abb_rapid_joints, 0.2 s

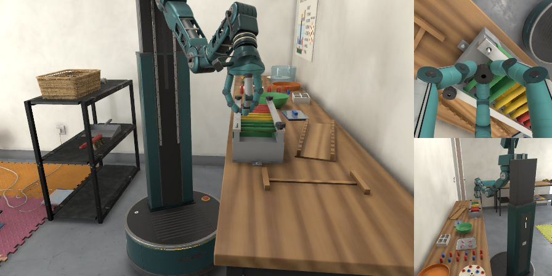R joints -7 45 81 -14 -89 -162, 644 45 151, -1 0 -100, -96 26 1, 21, tips 0 -18 152, 17 10 152, -17 10 152. Torso joints 636. Base. Camera 1376 -330 355, -89 33 -33, 35 94 -1
MoveAbsJ [-7.3,45.4,81.2,-14.4,-89.1,-162.1], vmax, fine, tool0;
g_MoveTo 21.5;
Set_thumb [0.0,-17.9,152.1];
Set_index [16.9,9.7,151.8];
Set_middle [-17.1,9.8,151.9];
Set_torso [636.5];
Set_base [0.0,0.0,0.0];

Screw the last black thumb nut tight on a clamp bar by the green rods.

MoveAbsJ [-7.3,45.4,81.1,-14.4,-89.1,-162.1], vmax, fine, tool0;
g_MoveTo 7.0;
Set_thumb [0.0,-8.2,148.0];
Set_index [5.6,3.4,146.0];
Set_middle [-4.4,2.0,145.2];
Set_base [0.3,0.0,-0.1];
